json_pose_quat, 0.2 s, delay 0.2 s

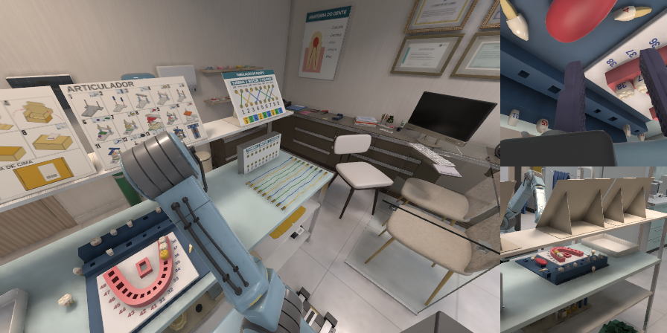R 510 -25 140, -2 8 -100, -85 53 6, 40. Base. Camera 5 124 697, 61 -57 -56, -68 -73 0
{"arm": {"position": [0.510, -0.025, 0.140], "rotation": [0.012, -0.485, 0.873, 0.040], "gripper": 0.040}, "base": [0.000, 0.000, 0.000]}

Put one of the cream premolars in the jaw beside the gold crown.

{"arm": {"position": [0.474, -0.021, 0.110], "rotation": [0.111, -0.592, 0.770, 0.213], "gripper": 0.043}}
